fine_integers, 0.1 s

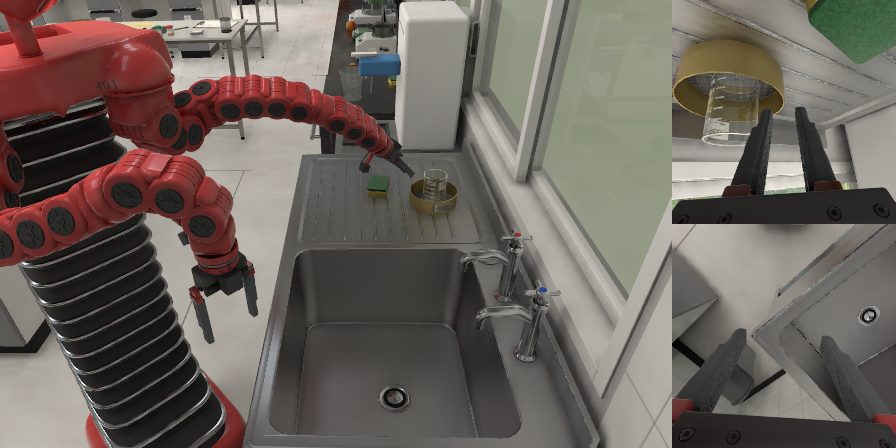R 592 55 1108, 0 0 -100, 0 100 0, 80. L 316 869 989, 13 66 -74, -98 19 -1, 24. Camera 1174 -210 1732, -61 55 -57, 68 73 -3
59155,5546,110758,-15,-31395,24,8000,31607,86916,98950,-15989,19244,6108,2375

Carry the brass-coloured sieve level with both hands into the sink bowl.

59142,5568,110768,-16,-31394,22,8000,31756,87090,98646,-15990,19254,6123,2375
